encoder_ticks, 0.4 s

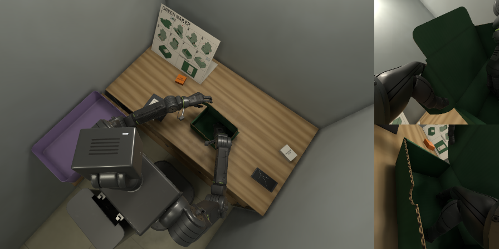R joints 20 15 -39 88 29 -56 -9, 497 -25 34, 3 2 -100, 72 70 4, 78, tips 15 -8 103, 20 88 104, 2 76 105, -8 34 56, -18 33 50. L joints 6 25 -21 106 38 -24 -11, 545 109 165, 55 -35 -76, -66 38 -65, 50, tips 13 -8 104, 21 -71 105, 6 -71 105, -9 -33 54, -18 -33 50. Torso joints 805. Base. Camera 131 -141 1223, 23 22 -95, 70 -72 1
2274,2224,1600,3053,2381,1415,1951,78,15,-8,103,20,88,104,2,76,105,-8,34,56,-18,33,50,2116,2335,1804,3251,2481,1776,1925,50,13,-8,104,21,-71,105,6,-71,105,-9,-33,54,-18,-33,50,805,0,0,2048

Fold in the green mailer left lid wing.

2281,2217,1594,3017,2391,1410,1943,75,16,-6,103,20,89,105,6,75,108,-8,34,56,-18,33,49,2201,2227,1792,3093,2411,1809,1914,50,13,-9,104,22,-70,105,5,-71,105,-8,-34,56,-18,-33,50,803,0,0,2048
